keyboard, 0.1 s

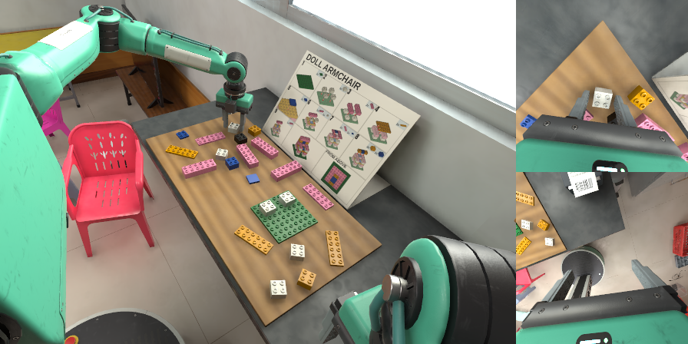R 137 374 72, 0 100 0, 39 0 -92, 110. L -35 611 867, 0 100 1, 96 0 -29, 48. Base. Camera 642, 5 69 72, 100 -8 0

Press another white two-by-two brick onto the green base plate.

-
